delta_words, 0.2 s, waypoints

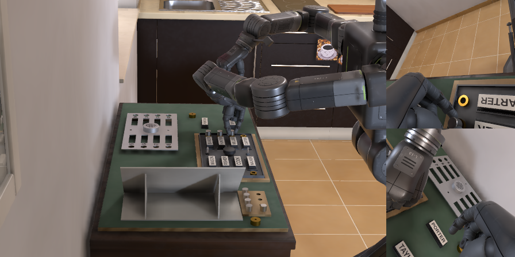R 139 660 2063, 0 100 0, -89 -1 -46, 35, tips 15 12 125, 15 81 126, 6 44 74, -10 40 66, -21 39 59. L 148 759 1917, -1 100 0, -77 -1 -63, 5, tips 15 -30 124, 16 -57 126, 7 -45 63, -10 -43 56, -22 -41 51. Base. Camera 804, 1 37 93, 100 -3 0

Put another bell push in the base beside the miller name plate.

R right 0 tipaway 0 close 1t500499500i500500500m500500499r500500500l500500500 L right 0 tipaway 0 close 5t501491498i501509497m500500500r500501500l500500500 B500500500
